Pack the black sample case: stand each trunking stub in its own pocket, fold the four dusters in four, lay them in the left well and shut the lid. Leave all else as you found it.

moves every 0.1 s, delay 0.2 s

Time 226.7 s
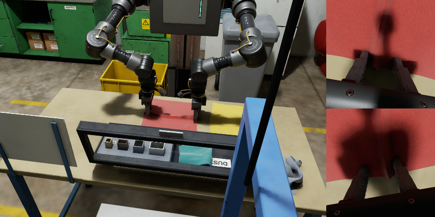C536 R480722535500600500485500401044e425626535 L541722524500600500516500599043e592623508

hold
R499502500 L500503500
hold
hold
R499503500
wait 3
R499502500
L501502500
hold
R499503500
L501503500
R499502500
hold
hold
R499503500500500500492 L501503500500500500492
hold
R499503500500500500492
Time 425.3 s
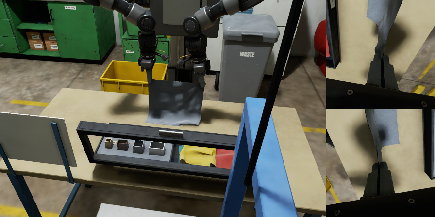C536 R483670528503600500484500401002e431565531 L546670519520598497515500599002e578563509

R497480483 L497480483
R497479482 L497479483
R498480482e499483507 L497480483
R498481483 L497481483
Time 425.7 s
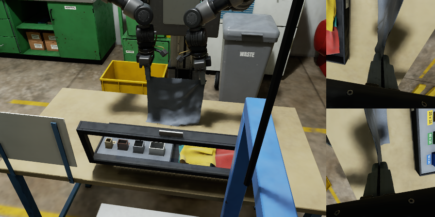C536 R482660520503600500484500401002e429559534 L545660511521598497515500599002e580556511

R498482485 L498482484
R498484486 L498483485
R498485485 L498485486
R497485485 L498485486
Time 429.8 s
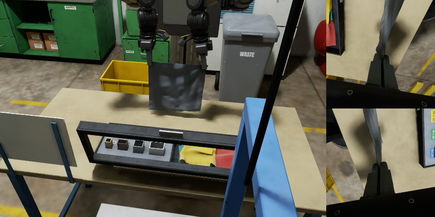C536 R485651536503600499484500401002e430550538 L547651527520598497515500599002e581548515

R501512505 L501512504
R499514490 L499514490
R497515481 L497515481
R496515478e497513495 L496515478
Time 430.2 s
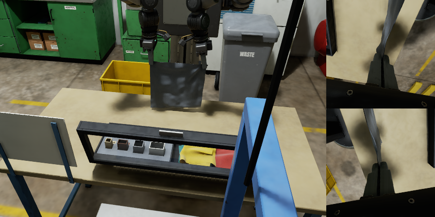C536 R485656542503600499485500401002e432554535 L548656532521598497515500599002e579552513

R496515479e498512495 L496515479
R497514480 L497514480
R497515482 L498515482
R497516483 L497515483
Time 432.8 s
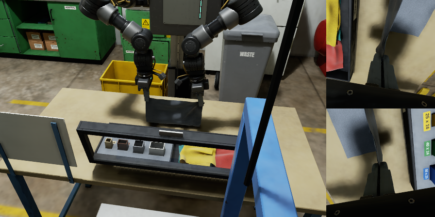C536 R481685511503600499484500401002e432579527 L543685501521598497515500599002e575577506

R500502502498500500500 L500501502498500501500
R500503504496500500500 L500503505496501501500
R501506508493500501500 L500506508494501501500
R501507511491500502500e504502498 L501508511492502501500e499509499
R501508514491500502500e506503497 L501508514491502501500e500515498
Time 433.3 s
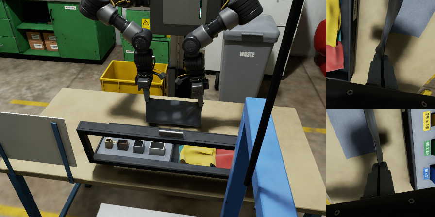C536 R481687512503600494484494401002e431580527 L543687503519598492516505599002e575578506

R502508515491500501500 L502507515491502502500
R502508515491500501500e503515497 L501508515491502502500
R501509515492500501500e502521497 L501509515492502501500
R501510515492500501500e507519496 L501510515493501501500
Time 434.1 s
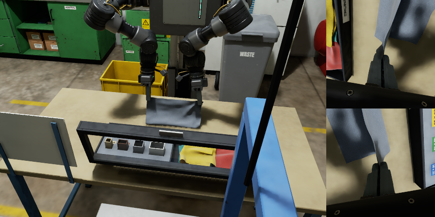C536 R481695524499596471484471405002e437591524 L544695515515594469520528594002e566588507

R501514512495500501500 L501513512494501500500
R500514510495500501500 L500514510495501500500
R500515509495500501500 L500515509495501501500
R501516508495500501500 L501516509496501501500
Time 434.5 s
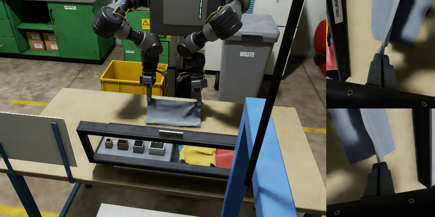C536 R482701530497593463484463408002e444600522 L544701520513591461522536591002e558595509

R501515508495500501500 L501515508496501501500
R501514507496500501500 L501515507496501500500
R500514506 L500514506
R500514504498500500500 L500514505498500500500
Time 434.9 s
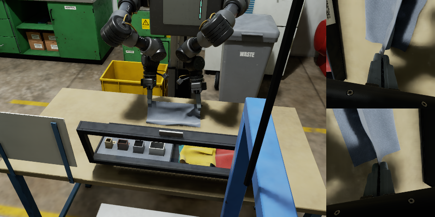C536 R482706532497591458485458411002e453608522 L545706523512589456522541589002e552603512

R500514503498500500500 L500513503498500501500
R501513504498500500500 L501513503
R501512503 L501512503498501500500
R501510503499500501500 L501509503
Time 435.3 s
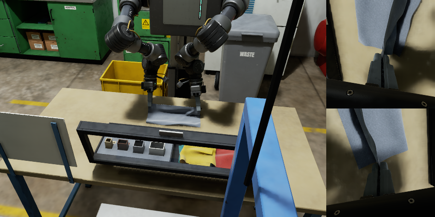C536 R482713534497589455485455412002e455615523 L545713525511588454522543587002e549610514

R500507502 L500506502
R500503501499500500500 L500503501
hold
R500500500
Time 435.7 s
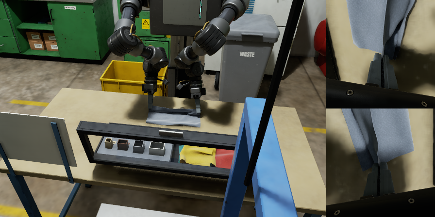C536 R482715535496589455485455412002e456618524 L545715525511587453523544587002e548613516

hold
L500500500
R500498500 L500498500
R500495500501500500500 L500495501
R500490501502500500500 L500490502501499500500
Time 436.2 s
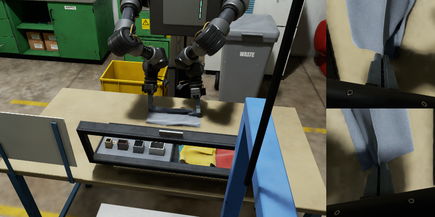C536 R482715535496589454485454412002e456618524 L545715525511587453523544587002e548613516

R500485502502500500500 L500485502502499500500
R500481500503500500500 L500481500503499500500e504477493
R500479497503500499500e491474496 L500479497504499499500
R499479494504500499500 L499479494504499499500
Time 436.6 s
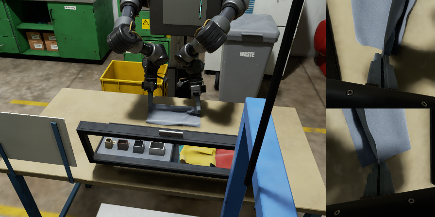C536 R482709535496590457485457411002e456612522 L545709526512589455522542588002e549607514

R499478492504500499500 L498479492504499499500
R498478490505500499500 L498478490505499500500
R498479490505500499500 L498479489505499500500
R498481488506500499500 L499481487505499499500
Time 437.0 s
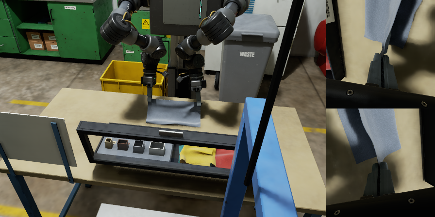C536 R482700532497593463484463408002e448601522 L544700523514591461521536591002e555596510

R498483486507500499500 L499483485506499498500
R497484484507500499500 L497484484508499499500
R497485483508499499500 L497485483508498499500
R498488483508499499500 L497487482508498499500
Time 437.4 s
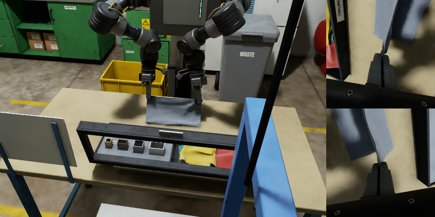C536 R481693526498596472484472405002e436592524 L544693517516594470520527594002e565587507

R498490482508500498500 L497490482508498499500
R497493482508500498500 L497494481508498499500e516491497
R497495481509500498500 L497496481508498499500e512493498
R497497482509500498500 L497497481509498499500e507498499
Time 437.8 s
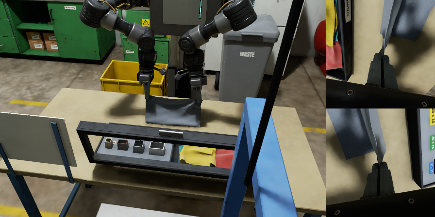C536 R480688518501599484484485402002e429587527 L542688508518597483518514597002e573582505

R497499483509500499500 L497498481508498499500e505500499
R497501485508500499500 L498501482508498499500e502504499
R498503486507500499500 L498503484507499499500e498504500
R498505488506500499500 L498505486506499499500
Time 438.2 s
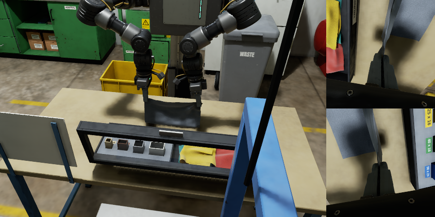C536 R479688512502600496484496401002e427586528 L541688501520598493515504599002e575582505

R498506490506499499500 L498506488506499499500
R499506491505499499500 L498506490505499499500
R499508493503500499500 L499508493
R500508496502500500500 L500508495501499500500
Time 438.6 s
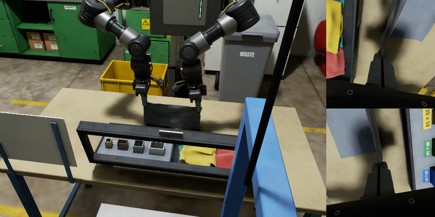C536 R478691507504600505485505401002e429588527 L540691496521598503514494599002e573585505

R500506498 L500506497501499500500
R500503499 L499503498
hold
L500500500
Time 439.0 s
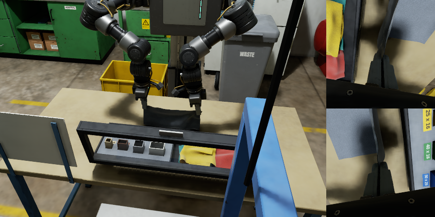C536 R478693506504600506485506401002e430590526 L540693494521598504513493599002e572587505

hold
hold
hold
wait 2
R500500503499500500500 L500500503499501500500
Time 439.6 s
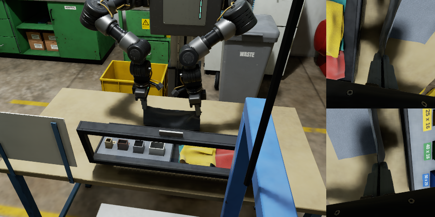C536 R478693506504600506485506401002e430590526 L540693494521598504513493599002e572587505

R501500506497500500500 L501500505498501500500
R502500509495500501500e497496501 L502500508495501501500
R502499512493501501500 L502499511493501501500
R503499514492501501500 L502499514492502501500
R503500515492500501500 L502500514492502501500
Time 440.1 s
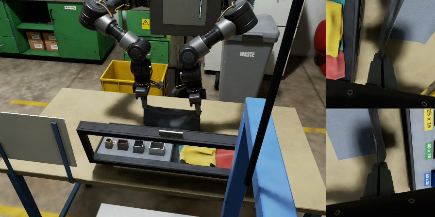C536 R478693508503600500485501401002e429589527 L540693497521598498514499599002e573586505

R502502515492500501500 L502502514493502501500
R502503515492500502500 L502503515492502502500
R502504515492500502500 L503504516492502502500
R503505516491500501500 L503505516492502501500
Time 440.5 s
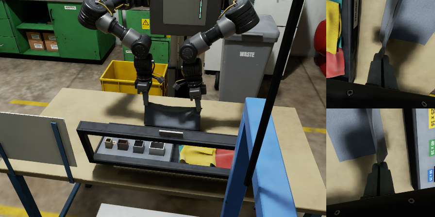C536 R479694515501599487484488402002e428590527 L541694503518597485517512598002e574586505

R503506516492500501500 L503507516492501501500
R503508516492500501500 L502508516492501501500
R502509515493500501500 L502509515493501501500
R503510515493501501500e520511493 L502510514494502501500
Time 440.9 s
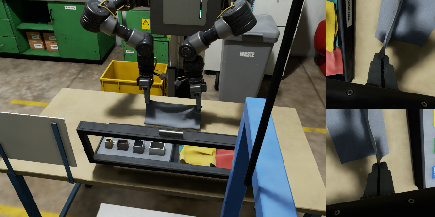C536 R480696521500597477484477404002e431594526 L542696509516595475519522596002e570589505

R502511514494501502500 L502510513494502501500
R503511513494500502500 L503511514494501501500
R502512513494500501500 L503512513494501501500e479514508
R502512511494500501500 L502513512494501501500
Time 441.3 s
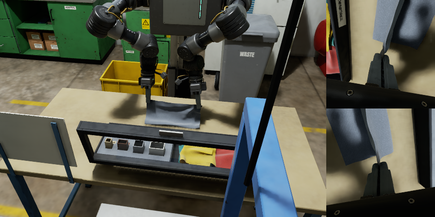C536 R481700527498595468484468407002e440599523 L543700515514593466521531593002e563595507

R501513511495500501500 L501513511495501500500
R502513510496500501500 L501513511495501500500
R502514510496500501500 L502513509496501501500
R502513509496500501500 L502513509496501501500
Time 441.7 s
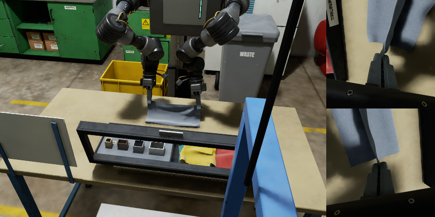C536 R482705532497592461484461409002e449607522 L544705520513590459522538590002e555602511

R501512507497500501500 L502513507
R501512506498500501500 L501512506498500500500
R500512505498500500500 L501512506498500500500
R501512505498500500500 L500511505498501500500
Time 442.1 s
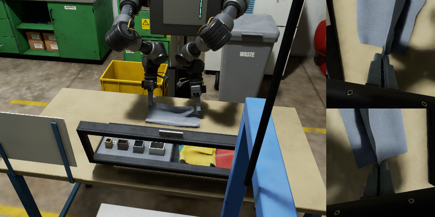C536 R483711535496590457485457411002e457614523 L545711523512588455522542588002e551609513

R501509504 L500509504
R500506503 L501506503499500500500
R500503501499500500500
hold
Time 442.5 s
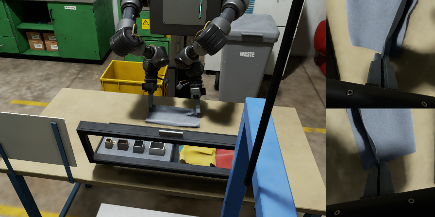C536 R483715537496589455485455412002e459619524 L545715525511588453523544587002e549613515

hold
hold
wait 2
R500496501 L500496500
R500492501501500500500 L500492501501500500500
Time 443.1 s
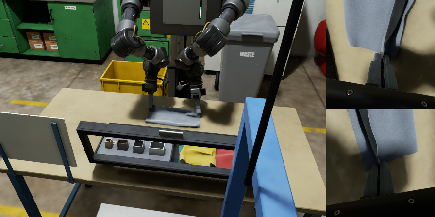C536 R483716537496589454485454412002e459620524 L545715525511587453522544587002e549614516

R500486500502500500500e501484495 L500486501502500500500
R500482499503500500500e497478494 L500482500503499500500
R500479497505500499500 L499479496504499499500
R499477494506500499500 L498478493505499499500
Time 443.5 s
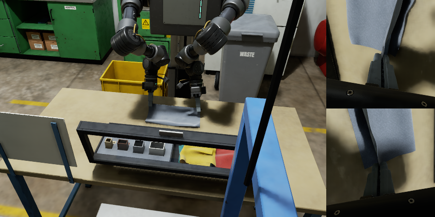C536 R483711537496590456485456411002e460614522 L545711525512588454522542588002e550609514

R498477491506500499500 L498477490506499499500e519469488
R498477489506500499500 L498476488507499499500e522467489
R498478487507500499500 L498477486507499499500
R498479486508500499500 L498480485507498499500
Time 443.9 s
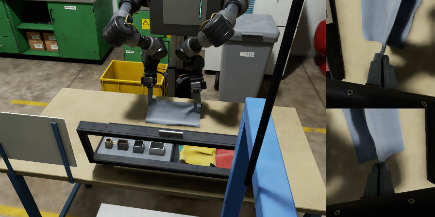C536 R482701534497594465484465408002e448602522 L544701521514592463521534592002e557596509

R498481483508500499500 L497482482507498499500
R497485482508500498500 L497485480508498499500
R496487481508500498500 L497486478509498499500
R496489480509499498500 L496489478509498499500
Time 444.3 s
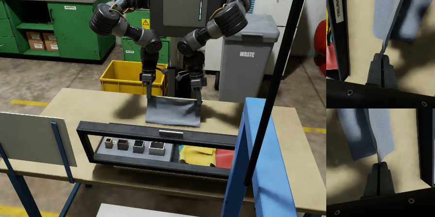C536 R481694528498597474484474405002e435592525 L543694515516595471520525595002e568587506

R497493480509499498500e485489506 L497494479508498499500
R498497481509500498500 L497498480509498499500
R497500482509500499500 L497501480509498499500
R497503483508500499500 L497503481508498499500
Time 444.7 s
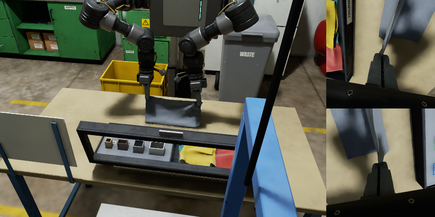C536 R480690520501599486484487402002e428587527 L542690506518597484517513598002e574584505

R497504484507500499500 L497503482506499499500
R498506487506500499500 L498505486505499499500
R499506490504500499500 L498506490504499499500
R499506494502500499500 L499506493
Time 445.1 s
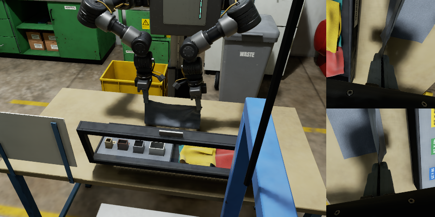C536 R479692512503600499484499401002e428589527 L541691498520598496515501599002e575586505

R500506501499500500500 L500506499499500500500
R501506507496500501500 L501506505496501500500
R502505512494500501500 L502506511494501501500
R502505515493500501500 L502505514493502501500e499499500
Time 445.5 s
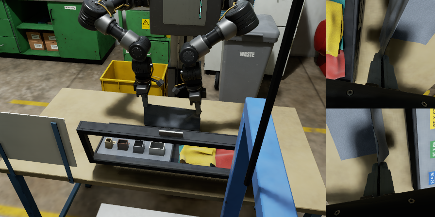C536 R479694511503600499484499401002e428591527 L540694497520598497515500599002e574588505

R502506515493500501500 L502505514493502501500
R502506515493500501500 L502506513493502501500
R502507514492500501500 L502508513493501501500
R503509513492501501500 L502509513493501501500
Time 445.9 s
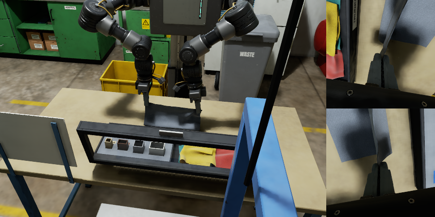C536 R480696517502599489484489402002e428594527 L541696502519597486517510598002e573589505

R503510513492501502500 L503510512493502501500
R502510513492500502500e515511495 L503510512492502501500
R502510514492500501500e516512496 L502510512492502502500
R502511514493500501500 L501510512492502502500
